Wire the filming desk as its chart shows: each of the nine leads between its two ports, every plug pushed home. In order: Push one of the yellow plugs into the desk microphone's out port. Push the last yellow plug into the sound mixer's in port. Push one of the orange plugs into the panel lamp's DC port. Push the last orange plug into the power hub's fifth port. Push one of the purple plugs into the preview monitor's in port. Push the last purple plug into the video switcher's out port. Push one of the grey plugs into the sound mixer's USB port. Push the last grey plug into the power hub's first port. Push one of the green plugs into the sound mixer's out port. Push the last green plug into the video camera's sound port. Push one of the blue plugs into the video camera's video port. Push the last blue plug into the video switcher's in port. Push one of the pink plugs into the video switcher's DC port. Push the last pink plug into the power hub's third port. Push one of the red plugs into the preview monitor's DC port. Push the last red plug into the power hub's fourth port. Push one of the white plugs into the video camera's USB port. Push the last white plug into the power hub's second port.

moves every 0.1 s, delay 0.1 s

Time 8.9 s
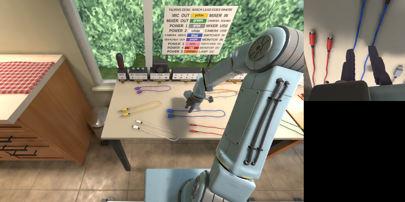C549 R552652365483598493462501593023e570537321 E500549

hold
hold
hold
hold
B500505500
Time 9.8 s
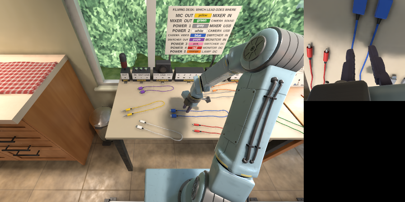C549 R549654366483598493462500593023e571538322 E500549

B500551500
B500556501
B500560501
B500563500
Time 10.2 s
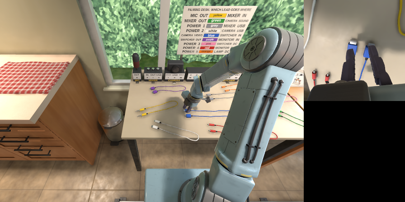C549 R549654366483598493462500593023e573538322 E500549

B500564500
B500564500
B501561500
B501558500
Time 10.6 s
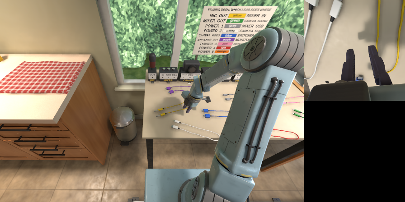C549 R549654366484598493462500593023e573538322 E500549

B499552501
B500545501
B501537500
B500528500
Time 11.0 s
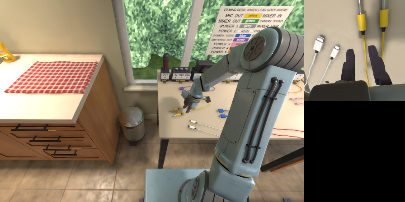C549 R549654366484598493462500593023e571538322 E500549

B500518500
B500508500
hold
hold
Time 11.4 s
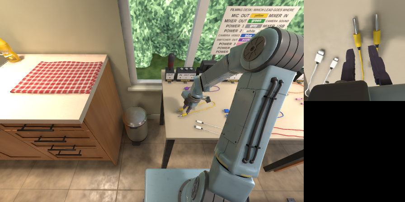C549 R549654366484598493462500593023e569538322 E500549

hold
hold
hold
R499509498500502500500
R499518497500504500500
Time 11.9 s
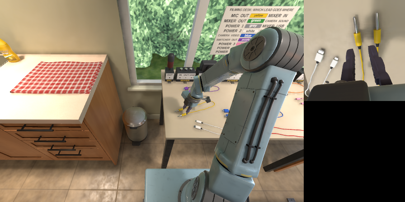C549 R549654366484598493462500593023e569538322 E500549

R499520498
R500517499
R500513501
R499510502500500500477
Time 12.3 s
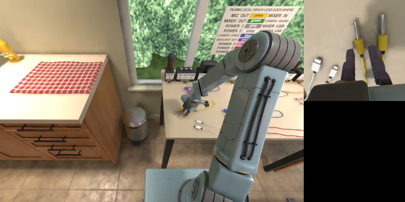C549 R549661365483598493465500594023e570542327 E500549

R499505502
R500501501
hold
hold
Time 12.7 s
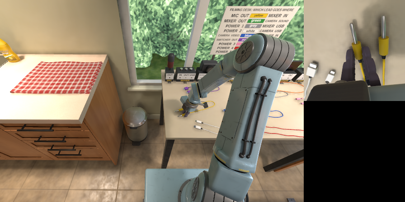C549 R549664366483598493465500594013e570544329 E500549

hold
R500498500
R500490500
R500481501500502500500
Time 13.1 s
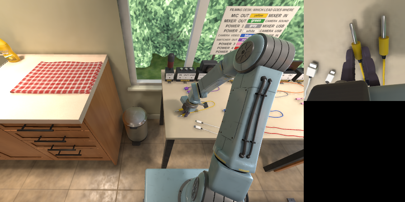C549 R549664366483598493465500594012e570544329 E500549

R497470508500509500500
R494463517500517500500
R489468528500529500500
R486480537500539500500
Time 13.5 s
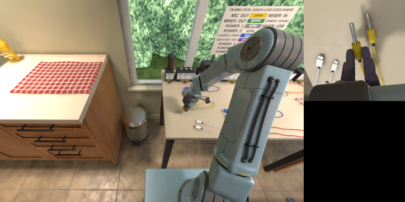C549 R547652370483598496479500598012e567537322 E500549

R485491541500542500500
R485496542500543500500
R485500541501543499500
R485502542501544499500
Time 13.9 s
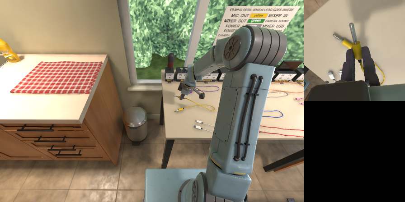C549 R541646387483598506539501592012e556538326 E500549

R485503542501544500500
R485506541500544500500e457521520
R485510542500543499500
R486513542500540499500
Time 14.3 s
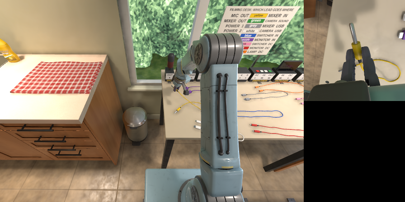C549 R535648405491598515589501546012e539545334 E500549

R490516542500531500500
R494516540501519500500
R498513531501509500500
R499508520
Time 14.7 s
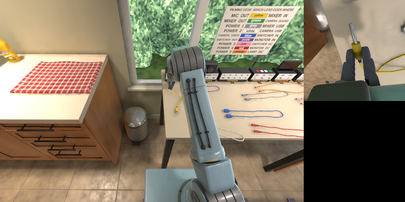C549 R530654424500598517600500502012e527561345 E500549

R501503510
R501501503
hold
hold
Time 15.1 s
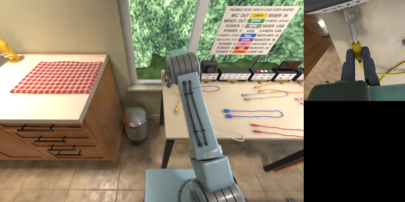C549 R530656429500598518600500499012e527567348 E500549

hold
R500500500
R499501502
R499502504500499500500
R499502505
R500500505
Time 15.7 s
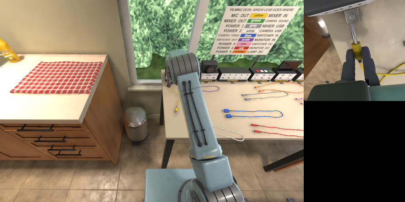C549 R530656430500598518600500500012e527568349 E500549

R500500505
R500500505
R500500506
R501500505
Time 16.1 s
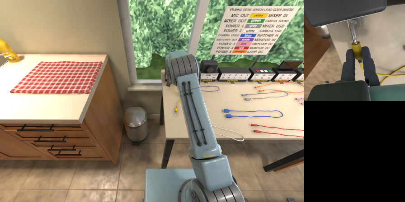C549 R530656432500598518600500500012e527570350 E500549

R501500505
R500500505
R499500505
R499500505
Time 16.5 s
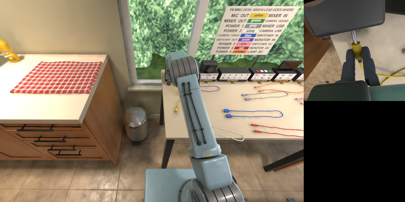C549 R530656435500598518600500500012e528572351 E500549

R500500506
R500500506
R499500505
R499500506
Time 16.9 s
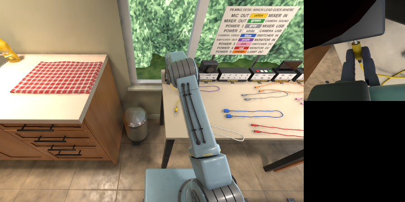C549 R530656437500598518600500500012e528575353 E500549

R500500507
R500500506
R500500507
R499500508
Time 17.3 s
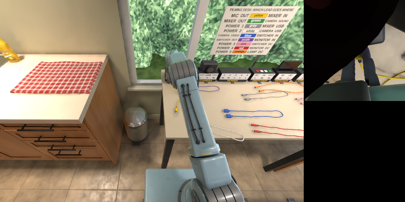C549 R530656439500598517600500500012e528577354 E500549

R499500509
R500500509
R500500508
R500500508
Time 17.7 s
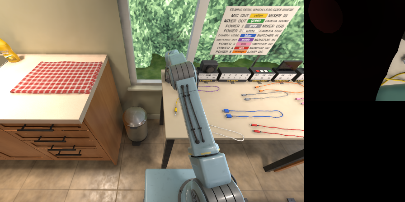C549 R530656441500599517600500500012e529580355 E500549

hold
hold
R499500503
R499500502502499499510
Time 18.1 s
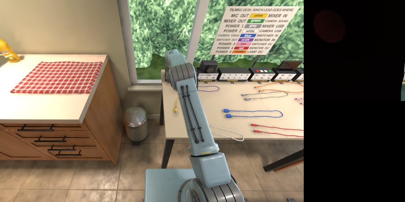C549 R530656442500599517600500500012e529581356 E500549

R499500501
R499500501501500500500
hold
R500499499
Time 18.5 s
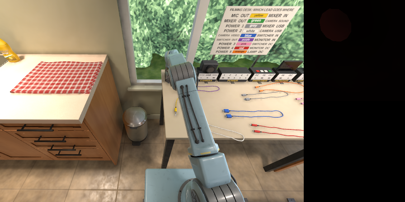C549 R530656442500598518600499500022e529580355 E500549

R499492496
R499484490
R499476478499502500500
R499474469498507500500
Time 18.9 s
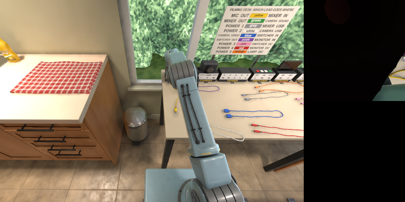C549 R529654440500598518600500500022e528576353 E500549

R500482470496520501500
R502495476494533501500
R503502481492538502500
R503501481492539504500
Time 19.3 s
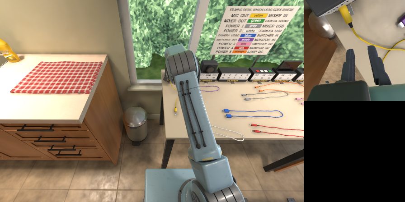C549 R530646427504599512596500471022e523564346 E500549

R503502482494540504500e488501497
R502502482495541504500e487500496
R501502481497542503500
R504502481498542502500
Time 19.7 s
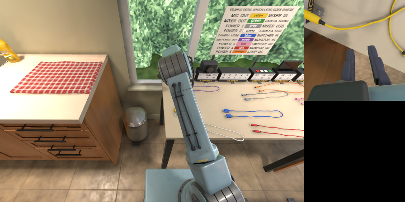C549 R531646420502600502568500427022e518564344 E500549

R503501481499541501500
R503501481500542500500
R502501481500542499500
R502502481500542500500
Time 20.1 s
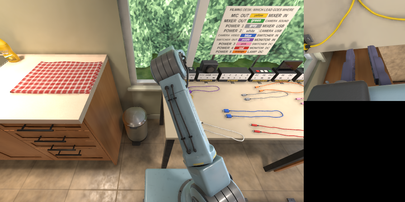C549 R532647411500600500502500400022e511561340 E500549

R503502481499542500500
R503501481499541498500e477506492
R503502482496540496500
R502502483494538494500
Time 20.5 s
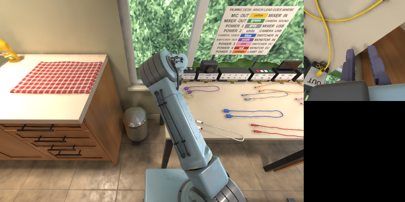C549 R533647402501600499441500419022e502562336 E500549

R503502484491536493500
R502501483489535494500
R503501484488535495500
R502502484488533497500
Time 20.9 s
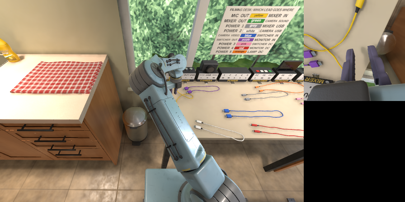C549 R535648395506599484407500463022e495569336 E500549

R503508479489528499500
R504512475492521500500
R503513477495512500500
R502511484498504500500
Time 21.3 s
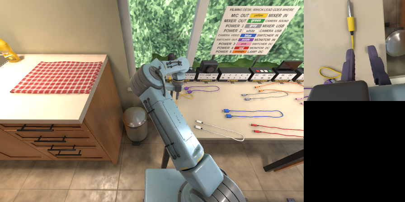C549 R536651386499595468400500505022e495573339 E500549

R502506492
R500501497
hold
R500500500
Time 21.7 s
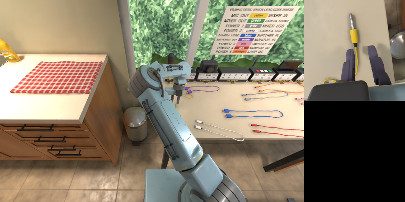C549 R537654381497594466400500509022e493574338 E500549

hold
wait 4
R503505496500502500500
R505510492500503500500
R505514490500503500500
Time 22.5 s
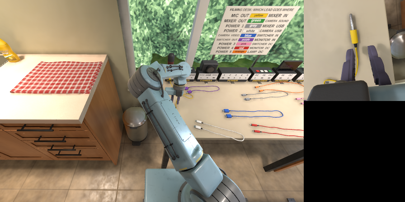C549 R537654381497594467400500509022e493574338 E500549

R504517491500503500500
R503516495
R501512499
R499509499
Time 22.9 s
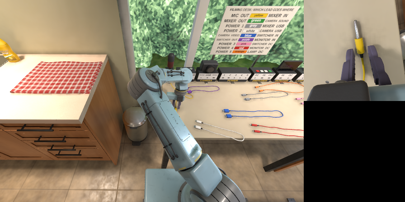C549 R539661377496594467401500513022e492578339 E500549

R498506500500500500478
R498503500
hold
hold
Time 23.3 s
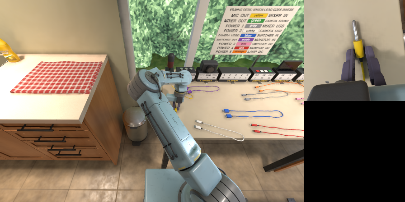C549 R538664377496594467401500513013e492580340 E500549

hold
hold
R500499500
R500491500
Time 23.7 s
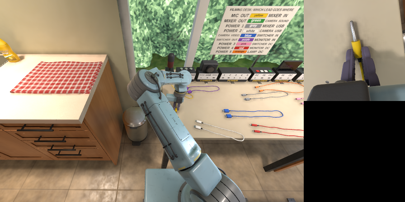C549 R538664377496594467401500513012e492580340 E500549

R500481501501499500500
R501470504503492500500
R503465507506484500500
R504471511509475500500e499476485
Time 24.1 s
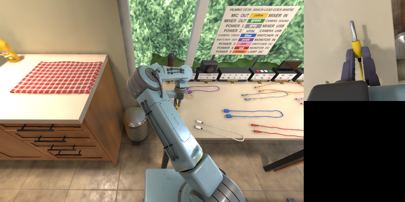C549 R539654378498595470400500505012e492574337 E500549

R504481515511469501500
R503489517512466503500
R505493516512464505500
R505497517511463506500
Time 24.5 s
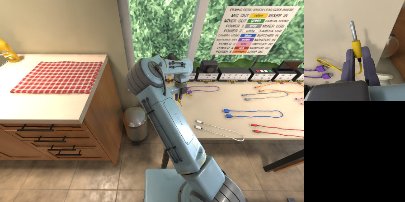C549 R540647384505599485406500465012e494563331 E500549

R504500518508462506500
R504501519505460505500
R505501520502458503500
R505501520501457501500
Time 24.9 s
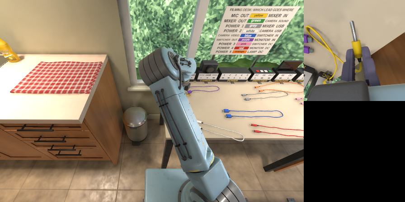C549 R542646393501600499449500414012e504555332 E500549

R505501519501457500500
R505501519500457500500
R505501520500457500500e521504511
R506501520500457499500e519505511
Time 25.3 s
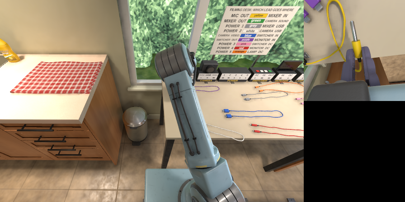C549 R544647402500600500513500401012e516554336 E500549

R505501519501457498500e519504509
R505501518503459496500e514501505
R505501517506461494500
R504502517509463493500
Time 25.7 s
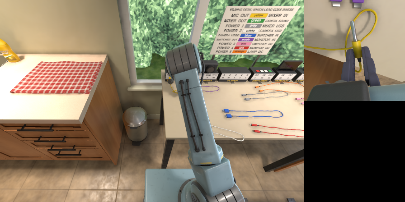C549 R547648410504600504570500429012e523556340 E500549

R505504517511465493500
R504507516512465494500
R504510518512466496500
R504513525510473498500
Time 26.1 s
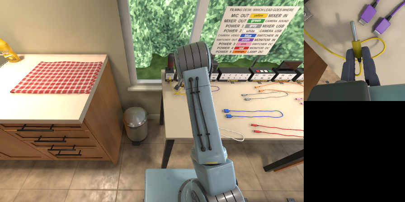C549 R548650418506597523597500476012e529554340 E500549

R503515532508482499500
R501513528505491500500
R500509520
R500504510
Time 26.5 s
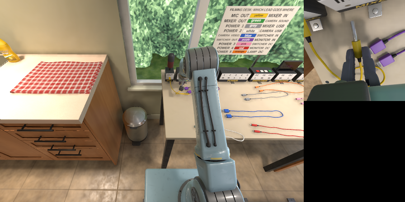C549 R549655428501594533600499499012e539560345 E500549

R500502503500500500500
hold
hold
R500500500
R500500502
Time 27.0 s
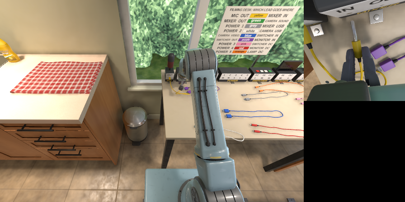C549 R549656431501594533600500500012e539562347 E500549

R500500505501500501500
R500500506
R500499505
R499500505
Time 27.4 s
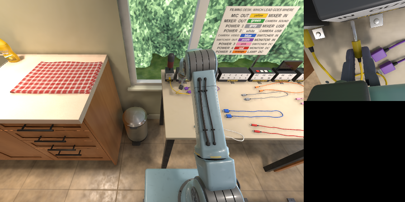C549 R549656433500594534600500500012e539563348 E500549

R500500506
R500500506
R500500505
R500500505
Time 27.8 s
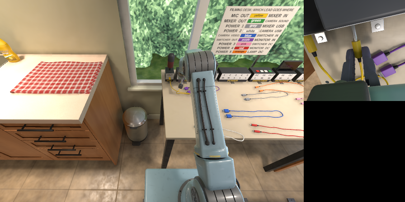C549 R549656435500594534600500500012e539565349 E500549

R500500505
R500500506
R500500507
R501500507
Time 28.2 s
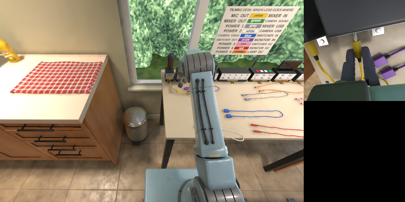C549 R549656437500594534600500500012e539567350 E500549

R501500506
R500500507
R500500508
R501500510
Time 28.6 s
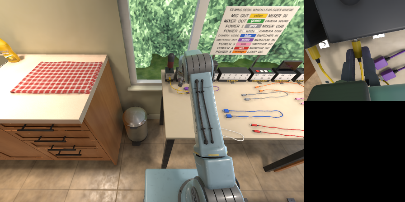C549 R549656439500594533600501499012e539568351 E500549

R501500510
R500500509
R500500508
hold
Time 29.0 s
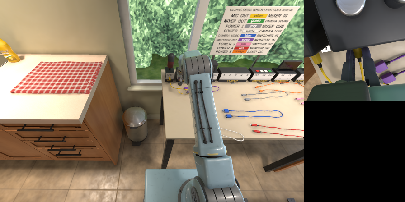C549 R549656441500594533600501500012e540571353 E500549

hold
R500500504
R500500502502500499510
R500500501
R500500501501500500500
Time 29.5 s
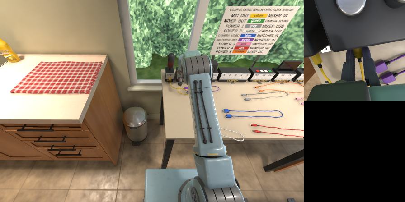C549 R549656441500594534600500500015e539570352 E500549

hold
R501499499
R500493497
R499486492
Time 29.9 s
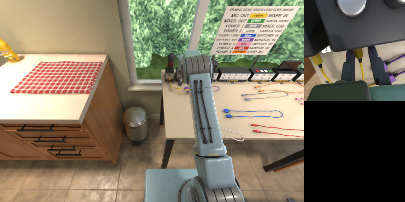C549 R549656441500594534600500500023e539570352 E500549

R498479484
R499478478
R500482479
R500489485
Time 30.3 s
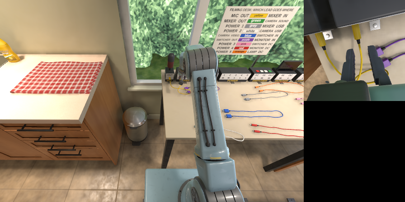C549 R549647434500594534600500499023e539561346 E500549

R500496493
R500499498
hold
hold
B500498500
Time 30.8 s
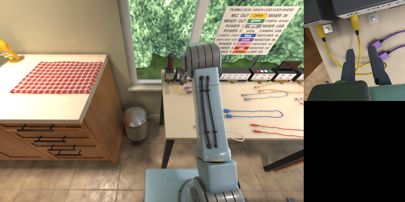C549 R549645431500594534600500499023e538556343 E500549

B500494500
B500488500
B500482500
B500476500
